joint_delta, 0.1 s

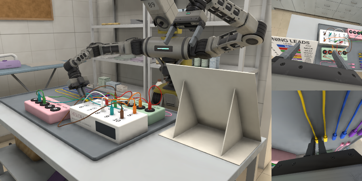R joints 80 68 -92 89 -60 64 107, 464 -289 21, 8 57 -82, -99 13 0, 11. L joints 123 62 -87 99 -85 84 25, 503 283 339, 60 -16 -79, -26 -97 0, 110. Torso joints 372. Base. Camera 1294 659 388, -78 -57 -26, -58 81 -2

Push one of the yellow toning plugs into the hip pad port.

R508498501500496512505489 B500500500
